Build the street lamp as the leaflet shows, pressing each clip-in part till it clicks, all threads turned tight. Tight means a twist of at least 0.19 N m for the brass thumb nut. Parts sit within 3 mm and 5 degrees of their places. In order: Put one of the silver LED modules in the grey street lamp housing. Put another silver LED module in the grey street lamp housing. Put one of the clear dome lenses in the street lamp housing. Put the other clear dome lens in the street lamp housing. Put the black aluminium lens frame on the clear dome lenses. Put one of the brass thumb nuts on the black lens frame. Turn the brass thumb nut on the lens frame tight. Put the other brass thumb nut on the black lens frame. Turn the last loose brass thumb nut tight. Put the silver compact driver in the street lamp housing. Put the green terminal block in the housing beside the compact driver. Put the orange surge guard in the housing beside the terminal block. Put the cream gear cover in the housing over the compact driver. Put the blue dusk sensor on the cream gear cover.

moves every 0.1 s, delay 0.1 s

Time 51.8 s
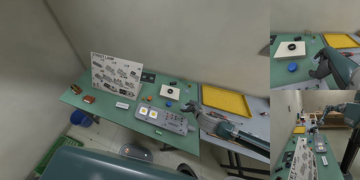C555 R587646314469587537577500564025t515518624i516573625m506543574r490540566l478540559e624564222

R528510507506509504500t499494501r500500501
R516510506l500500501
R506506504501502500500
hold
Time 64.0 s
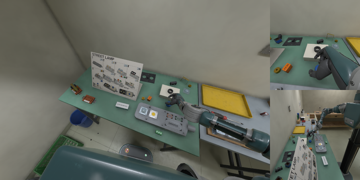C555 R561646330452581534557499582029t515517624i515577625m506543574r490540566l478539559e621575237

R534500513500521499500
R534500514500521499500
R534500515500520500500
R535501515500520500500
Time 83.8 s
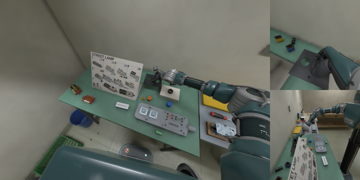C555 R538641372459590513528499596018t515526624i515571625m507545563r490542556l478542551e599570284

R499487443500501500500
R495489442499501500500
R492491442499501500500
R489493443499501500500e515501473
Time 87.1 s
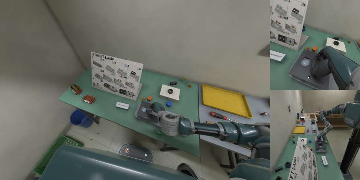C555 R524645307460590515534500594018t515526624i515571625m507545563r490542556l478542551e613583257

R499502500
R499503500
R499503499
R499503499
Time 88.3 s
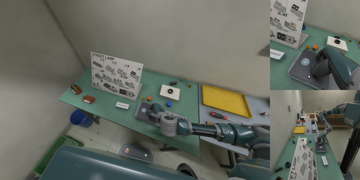C555 R524649307460590515534500594018t515526624i515571625m507545563r490542556l478542551e612585256

R499503500
R499502499
R499503499
R499499499
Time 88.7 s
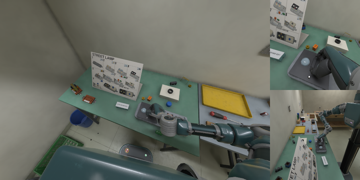C555 R524650308459590515534500594018t515526624i515571625m507545563r490542556l478542551e612586256

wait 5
R499500499t500511497i501490498r500501500
Rt500503500i500498500r500501500
Rt500499500i500501500r500499500
Rt500498500i500501500r500499500
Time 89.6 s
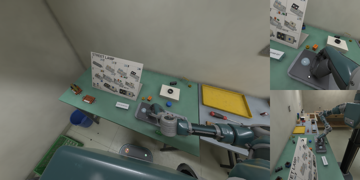C555 R524650307460590515534500594020t515524624i514573625m507545563r490542556l478542551e612586256

Rt500498500i500501500
Rt500498500i500502500
Rt500493500i500506500m500499503r500499502l500499501
Rm500499506r500498503l501498505
Ri500502500r500499506l500499503
Rm500500506l501498504
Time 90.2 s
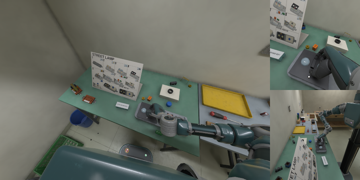C555 R524650307460590515534500594028t515518624i514578625m507544566r490541558l478541553e612586256

R499498499t500499500m500500505r500500503l501498503
R500491499m500499505r500500502
R502485498r500500502l500500502
R503481498r500500502
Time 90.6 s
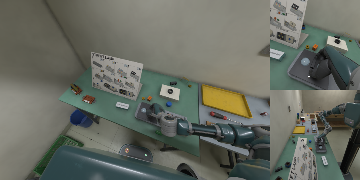C555 R524649307460590515534500594030t515516624i514578625m507544573r490540563l479538557e612585256

R502483498r500500502l500500501
R500490499r500500502l500500501
Rl500500501
hold
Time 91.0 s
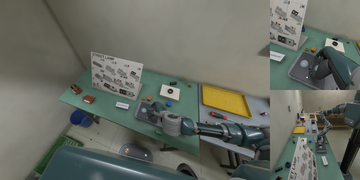C555 R525642307460590515534500594029t515516624i514578625m507543574r490540565l479539559e614582255

hold
R499499499t500499500i500501500
Rt500495501i500506501
Rt500486501i500515501
Rt500478500i500523499
Rt500477498i501521497
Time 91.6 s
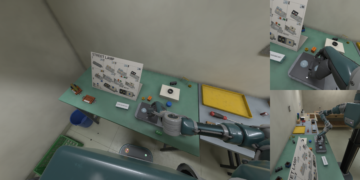C555 R525642307460590515534500594043t515508625i514588627m507543574r490540566l478539559e614582255

hold
hold
hold
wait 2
R507496504t501504501i500489502
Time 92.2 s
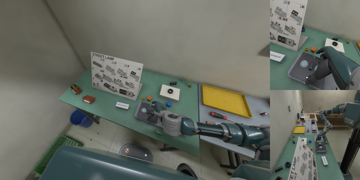C555 R525642307460590515534500594071t515488623i515605623m507543574r490540566l478539559e614582255

R517493509500500499500t500509501i499483499
R531492518499501497500t500513501i500483495e513475487
R540494524498502495500t500512499i500487488e513473487
R546496529498502494500t500511494i501488485e511474487
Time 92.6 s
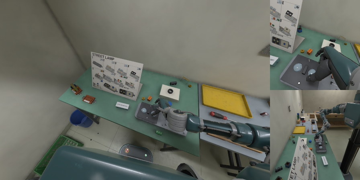C555 R534640312462591515535500594051t515499624i515586621m507543574r490540566l478539559e617577252

R547499530498502494500t500511487i501489489e509479487
R548500531498502494500t501511484i501497494e506482491
R548501531498502494500t501510487i501498498
R548502531498502494500t499501500i500497499
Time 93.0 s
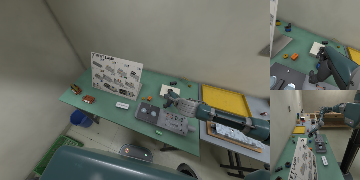C555 R553640324470594513538500593031t516514610i516576608m507543574r490540566l478539559e621568248

R547503531498502494500t499501504i501493499m500500499r500500498l500501499
R547503531498503493500t500503498i500499500m499500500r499500500l501500500
R547503531498503493500t501503495
R547504531498502493500r500500501l500500501e497493513
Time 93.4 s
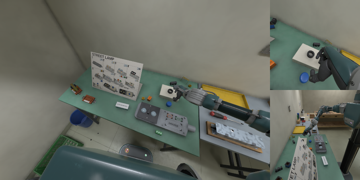C555 R573642337478597510540500591025t516518609i517572607m506543574r490540565l479539559e621565248

R547504532498502494500t501502499
R547505532498502494500t500503500i500497500
R547506531497502494500t500506499i501494499m501500498r500500497l501500498
R547507530497502493500t500500499i500499500m501500500r500501500l501500500
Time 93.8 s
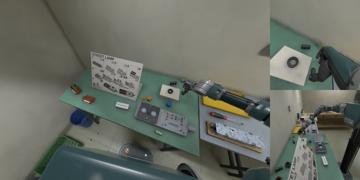C555 R593644350486599507542499591023t517520607i517572607m506543574r490540566l478539560e619563253

R547507530498503493500t500499500i500503501r500500501
R546509530498503493500l500500501e486503529
R545510530498502493500
R540511527498502494500
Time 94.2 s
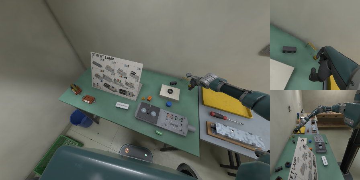C555 R612648363495600503545499589023t517520606i517573608m507543574r490540566l479539560e615563263

R534512522498502495500
R523513515
R514512508500501498500
R505507502
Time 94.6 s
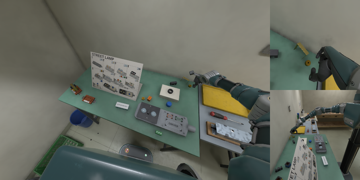C555 R625653371500600501547499588023t517520607i517574608m507543574r490540566l479539560e608567273

R501502500
hold
hold
hold
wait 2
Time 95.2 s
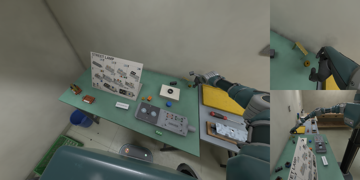C555 R626655372501600501547499588023t517520607i517574608m507543574r490540566l479539560e606569275

R497498498
hold
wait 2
R498499498
R497501499
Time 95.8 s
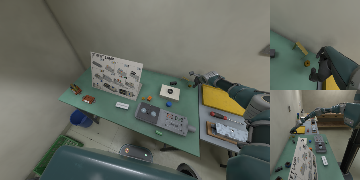C555 R626654372501600501547499588023t517520607i517574608m507543574r490540566l479539560e606569275

R496503499
R495504500
R496504500
R496505500
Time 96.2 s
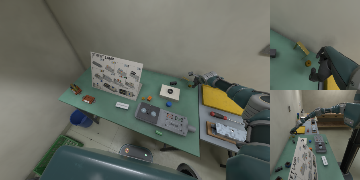C555 R625656372501600501547499588023t517520607i517574608m507543574r490540566l479539560e606570275

R496505499
R496505499
R496504500
R496505500
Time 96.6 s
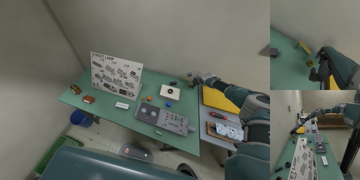C555 R624658373501600501547499588023t517520607i517574608m507543574r490540566l479539560e605571276

R497505500
R497505499
R497504499
R497504499
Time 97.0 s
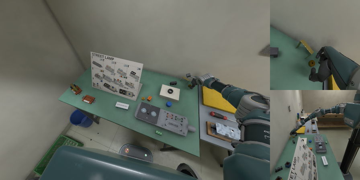C555 R624661373501600501547499588023t517520607i517574608m507543574r490540566l479539560e603573277

R498505499
R498505499
R498505499
R497505498
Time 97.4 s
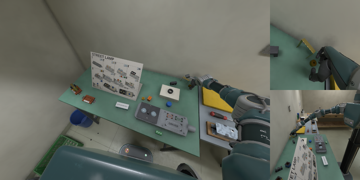C555 R623663373501600501547499588023t517520607i517574608m507543574r490540566l479539560e602575278

R497505498
R498504498
R498503499
R499503498
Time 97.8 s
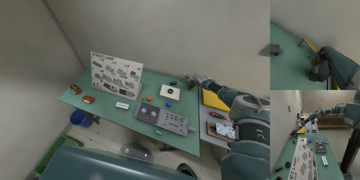C555 R623666373501600501547499588023t517520607i517574608m507543574r490540566l479539560e601576279

R498503498
R498503498
R498502498
R498499498
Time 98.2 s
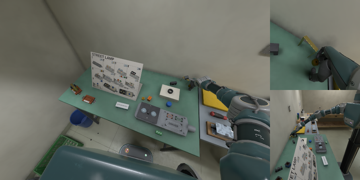C555 R623667374501600501547498588023t516520606i517574608m507543574r490540566l479539560e600577279

Ri499500500
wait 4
R498498499
Rt500503500i500497500
Rt501505500i501495500
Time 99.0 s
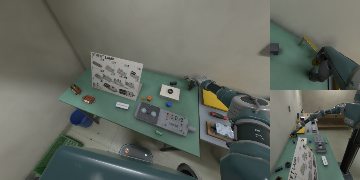C555 R623667373501600501547499588023t517520606i516574608m507543574r490540566l479539560e600577279

Ri501495500
Ri501495500
Rt500502500i500495500
Ri500495500
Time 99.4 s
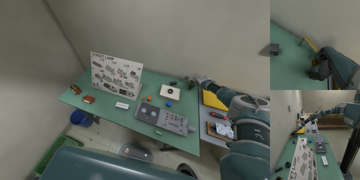C555 R623666374501600501547499588016t517525606i517568608m507543574r490540566l479539560e600577279

Rt500502500i500495500
Rt500503500i500495500
Rt500499500i500499500
Rt500503499i501497498m499500499r500500499l500500499
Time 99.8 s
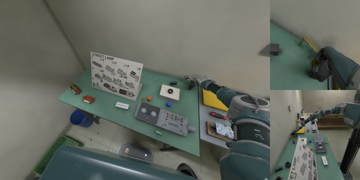C555 R623666374501600501547499588012t517527607i518563608m507543574r490540566l479539560e600577279

Rt500507497i501494496m500500497r500500497l500500497
Rt501510496i502492495l501500497
Rt501508497m500500497r500500497
Rt501509496i502489495m500500497r500500497l501501497
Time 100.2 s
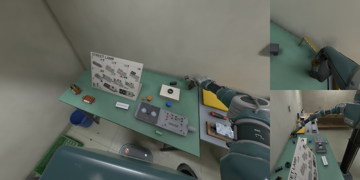C555 R623666374501600501547499588010t518528606i518563608m507543571r490540564l479539557e600577279

Rt500509497m500500497r500500497
Rm500500497r500500497
Rm500500497r500500497l500500498
hold
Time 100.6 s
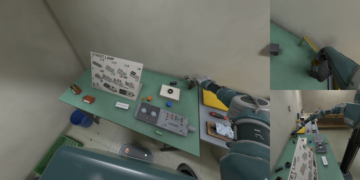C555 R623666374501600501547498588010t519529607i518563608m507543568r490540561l479540554e600577279

R496494497m500500497r500501497l500500498
R492486494500499500500
R484478488500495500500
R475476481500488499500m500501499r499501499l500501499
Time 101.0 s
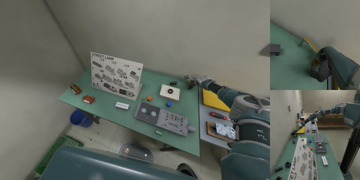C555 R622665373501600501547499588010t519529607i518563608m506543564r490541557l479540552e602575278

R467478476500482499500
R464482474500480500500
R463485474500479501500t499509496m500501499r500502499l500501499
R462488473500479501500e514486479
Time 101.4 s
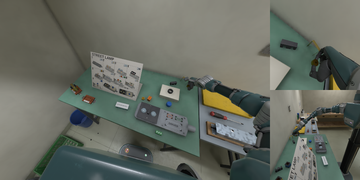C555 R611656365502600502528498596010t519529607i518563608m506544563r490541557l478541551e612568268

R462488474500479500500
R462490473499480500500
R462491473499480500500
R462492472500480500500
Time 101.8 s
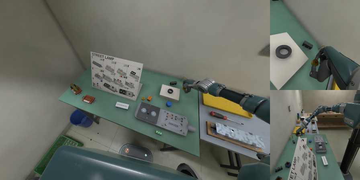C555 R597651355501600502500498600011t518529607i518563608m506545563r490543556l478542551e617563259

R462492473500479500500
R462493473499479500500
R462493473499480500500e503490494
R461494473500480501500e502491496
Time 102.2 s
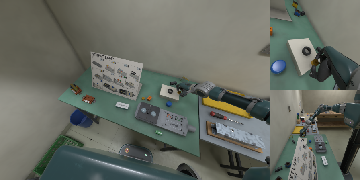C555 R585649345501600502475498597011t518529607i518563608m506545563r490543556l478542551e619560254

R461494473500480501500
R462495473499480500500
R462495473499480500500
R461496472500480500500
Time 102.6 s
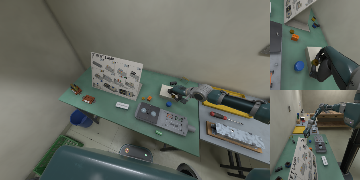C555 R568646333500600502446498584011t518529607i518563608m506545563r490543556l478542551e620557252

R461496472500480500500
R461496472500480500500
R461496473499480500500e497498509
R461497473499480500500e496496512
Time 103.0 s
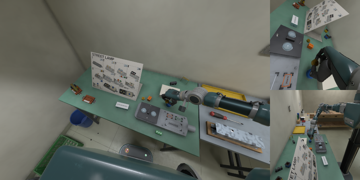C555 R554645322499600502425498566011t518529607i518563608m506545563r490543556l478542551e620557253

R461497473500480500500
R461498472500480500500
R461499472500480500500
R461499473499480500500
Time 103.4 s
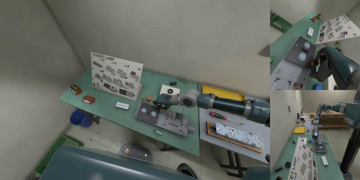C555 R539644312499600501410499543011t518529607i518563608m506545563r490543556l478542551e618556258

R462500473499480500500
R464501474500481500500
R469503478500485500500e488504521
R477505484500491500500e491503516
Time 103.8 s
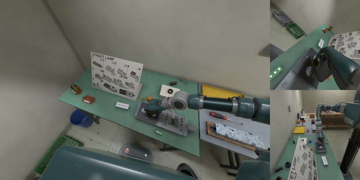C555 R525644301499600501401499517011t518529607i518563608m506545563r490543556l478542551e614558267

R486505490e494504509
Re498501503
hold
R499499499500500500500
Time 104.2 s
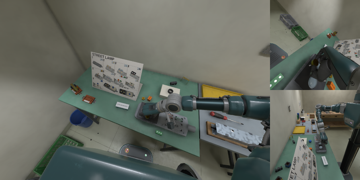C555 R519645296499600501400499509011t518529607i518563608m506545563r490543556l478542551e611559272

Rt498508496
hold
hold
hold
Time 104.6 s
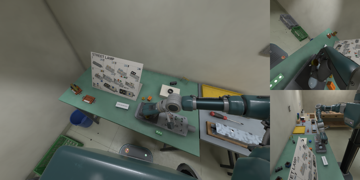C555 R519645297499600500400499509011t517529607i518563608m506545563r490543556l478542551e611559272

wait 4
R499500500
hold
hold
hold
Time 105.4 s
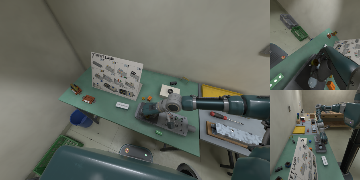C555 R519645297499600500400499509011t517529607i518564608m506545563r490543556l478542551e611559272

R499501499
R499504499
R499506500501500500500
R499506500
R499506500
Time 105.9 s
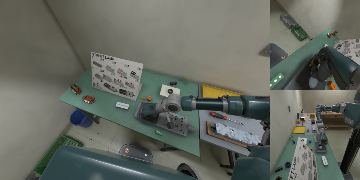C555 R519647297499600501400499509011t517529607i518564608m506545563r490543556l478542551e611560272

R499506499
R499506499
R499505499501500500500
R499505499
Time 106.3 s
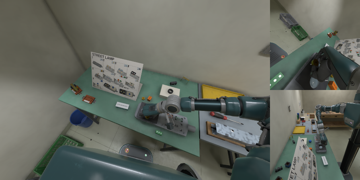C555 R519649297499600501400499509011t517529607i518564608m506545563r490543556l478542551e611561272

R499504499
R499503499
R498503499
R498503499
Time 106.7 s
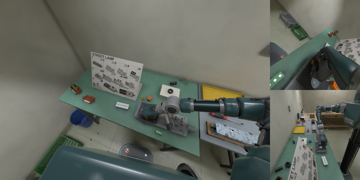C555 R519651297498600502400498509011t517529607i518564608m506545563r490543556l478542551e610562272

R498503500
R499503500
R499503499
R499504499
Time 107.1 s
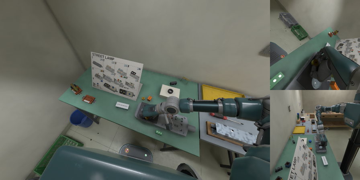C555 R519652297498600502400498509011t517529607i518564608m506545563r490543556l478542551e610563272

R499504500
R499503500
R499499499
hold
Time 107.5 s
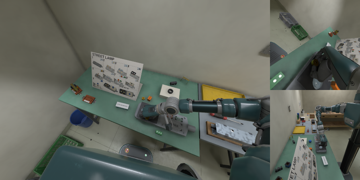C555 R519653297498600502400498509011t517529607i518564608m506545563r490543556l478542551e610564273

hold
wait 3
Rt501507497i501494497m500500501r500500501l500500501
Rt500499500i500503500m500500502r500499502
R499500500t500497500i501505500m500500503l500499502
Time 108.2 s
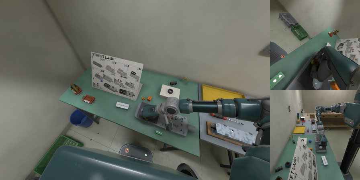C555 R519653297498600502400498509011t517529607i518564608m506545563r490543556l478542551e610564272

Rt495498500i504504500r500499502
Rt490500500i509500500m500500502r500500502l501499502
Rt487502500i512496500m500500502r500500502
Rt490504500i509495500r500500502
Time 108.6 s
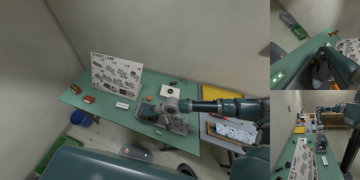C555 R519653297498600502400498509015t513527607i522568608m506545566r490542559l478541553e610564272

Rt497506499i503493499m500500502l500500501
Rt504510498i496490497
Rt508512497i493488496r500500501l500500501
Rt509508498i494490496
